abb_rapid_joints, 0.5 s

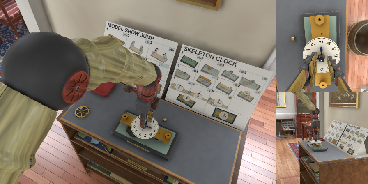R joints 5 23 32 81 0 42 87, 644 -52 133, 0 0 -100, -100 2 0, 28. Torso joints 259. Base. Camera 200 -225 895, 58 27 -77, 44 -90 1
MoveAbsJ [4.9,23.2,32.4,81.4,-0.1,42.4,86.5], vmax, fine, tool0;
g_MoveTo 27.7;
Set_torso [259.4];
Set_base [0.0,0.0,0.0];

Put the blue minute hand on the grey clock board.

MoveAbsJ [5.1,23.0,32.8,81.7,0.3,41.4,85.5], vmax, fine, tool0;
g_MoveTo 7.7;
Set_base [0.1,0.0,0.0];
